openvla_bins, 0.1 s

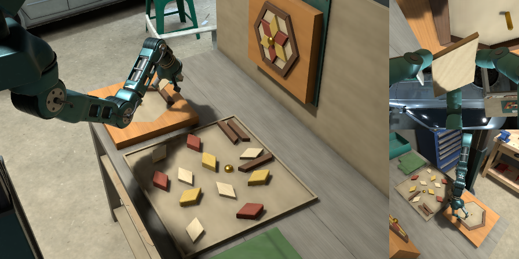R -123 -193 1804, -25 28 93, -96 -22 -19, 50, tips 0 -35 152, 29 17 152, -27 16 152. Base. Camera 1098, -6 -78 -62

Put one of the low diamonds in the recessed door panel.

120 130 135 118 117 102 60 128 128 128 128 128 128 128 128 128 128 128 128
